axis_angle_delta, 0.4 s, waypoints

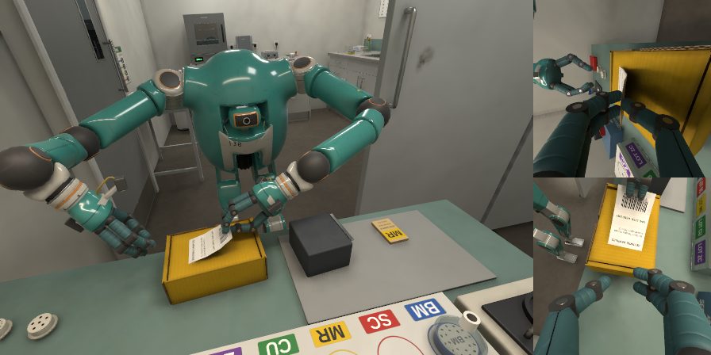R 566 -284 136, -3 54 -84, 96 26 13, 30, tips 0 -25 146, 12 23 146, -12 23 147. L 555 -104 121, 6 -87 -49, -3 49 -87, 0, tips 0 6 145, 12 -7 146, -12 -7 146. Base. Camera 1003 -90 504, -85 15 -51, 21 98 -5

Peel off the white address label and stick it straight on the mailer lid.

right position: 0.1 0.1 -0.1; rotation: 0.31 0.41 -0.86 0.2; gripper: 3.0; thumb: 0.0 0.0 0.0; index: 0.0 0.0 0.0; middle: 0.0 0.0 0.0
left position: -0.1 0.6 -0.8; rotation: 0.02 0.18 0.98 0.5; thumb: 0.0 -0.4 -0.2; index: 0.0 0.5 -0.2; middle: 0.0 0.5 -0.2
base: 0.0 0.0 0.0
